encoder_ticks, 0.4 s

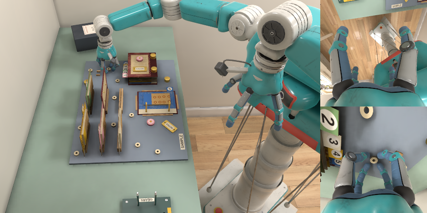R joints 5 80 -14 63 86 -76 37, 309 -726 21, 0 0 -100, 49 -87 0, 28, tips 0 -21 123, 20 0 123, 0 21 123, -21 0 123. L joints 117 24 -64 82 -64 103 -1, 352 -34 397, 0 0 -100, 0 -100 0, 126, tips 0 73 123, 73 0 123, 0 -73 123, -73 0 123. Torso joints 444. Base. Camera 804 142 883, -45 -48 -75, -75 66 3
2099,2964,1892,2767,3027,1180,2469,28,0,-21,123,20,0,123,0,21,123,-21,0,123,3380,2327,1325,2986,1316,3220,2034,126,0,73,123,73,0,123,0,-73,123,-73,0,123,444,0,0,2048

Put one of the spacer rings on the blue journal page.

2101,2960,1889,2765,3024,1183,2469,22,0,-17,123,17,0,123,0,17,123,-17,0,123,3381,2324,1325,2982,1316,3221,2033,126,0,73,123,73,0,123,0,-73,123,-73,0,123,443,0,0,2048
